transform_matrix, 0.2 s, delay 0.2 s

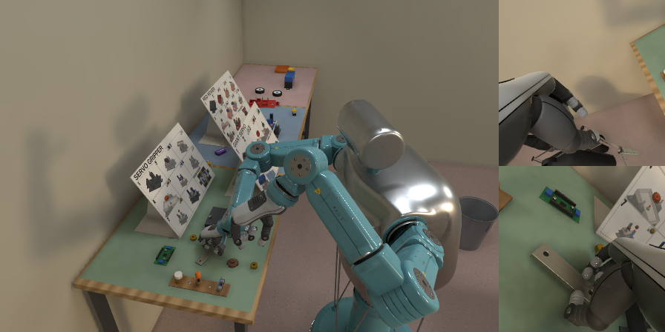R 603 -144 -4, 0 0 -100, 73 -68 0, 11, tips 17 28 107, 18 65 108, 6 44 63. L 518 250 423, 0 0 -100, -100 -1 0, 14, tips 15 -26 124, 15 -68 126, 7 -43 74. Base. Camera 602 803 996, -12 -82 -56, -99 16 -2
right matrix: 0.684 0.730 -0.001 0.603 0.730 -0.684 0.000 -0.144 -0.001 -0.001 -1.000 -0.004; gripper: 0.011; thumb: 0.017 0.028 0.107; index: 0.018 0.065 0.108; middle: 0.006 0.044 0.063
left matrix: 0.005 -1.000 -0.003 0.518 -1.000 -0.005 0.000 0.250 0.000 0.003 -1.000 0.423; gripper: 0.014; thumb: 0.015 -0.026 0.124; index: 0.015 -0.068 0.126; middle: 0.007 -0.043 0.074
base: 0.000 0.000 0.000

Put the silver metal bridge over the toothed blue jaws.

right matrix: 0.684 0.729 0.000 0.603 0.729 -0.684 -0.001 -0.144 -0.001 0.000 -1.000 0.017; gripper: 0.000; thumb: 0.018 0.039 0.102; index: 0.020 0.053 0.102
left gripper: 0.015
